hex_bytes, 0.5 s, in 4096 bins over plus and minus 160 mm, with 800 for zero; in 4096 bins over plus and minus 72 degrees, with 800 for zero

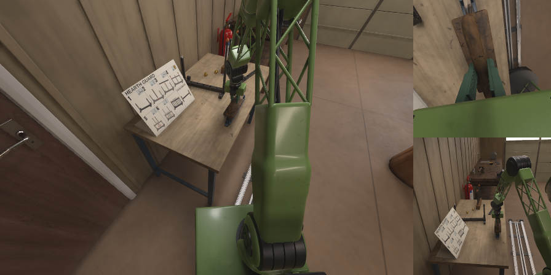R 175 630 778, 12 99 9, 89 -7 -46, 21. Base. Camera 1487, 0 78 62, 100 0 0

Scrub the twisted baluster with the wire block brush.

A517F7858800800800FED7FB802802
